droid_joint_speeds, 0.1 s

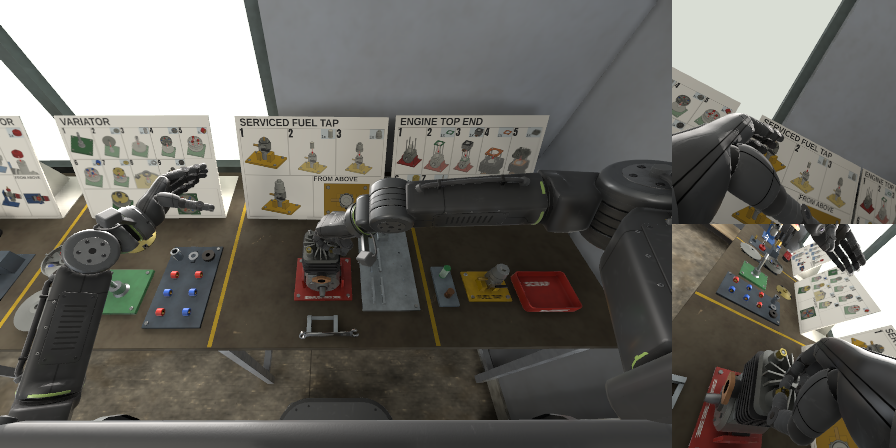R joints 82 35 -103 115 61 -42 25, 430 9 183, 0 0 -100, 42 91 0, 0, tips 15 30 91, 15 48 93, 5 37 59, -8 34 54, -17 34 48. L joints -7 34 14 116 85 -37 31, 504 256 298, 38 -90 -22, -92 -35 -17, 81, tips 13 10 103, 18 -89 104, 3 -89 105, -11 -90 102, -24 -88 86. Torso joints 814. Base. Head 0 53. Camera 128 1 677, 60 0 -80, 0 -100 0

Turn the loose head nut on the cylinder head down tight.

[0.00, 0.00, 0.00, 0.00, 0.00, 0.00, 0.00, 0.97, -0.003, -0.061, 0.019, -0.007, 0.063, 0.019, 0.000, 0.000, 0.000, 0.000, 0.000, 0.000, 0.000, 0.000, 0.000, 0.00, 0.00, 0.00, 0.00, 0.00, 0.00, 0.00, 0.00, 0.000, 0.000, 0.000, 0.000, 0.000, 0.000, 0.000, 0.000, 0.000, 0.000, 0.000, 0.000, 0.000, 0.000, 0.000, 0.000, 0.000, 0.000, 0.00, 0.00, 0.00]
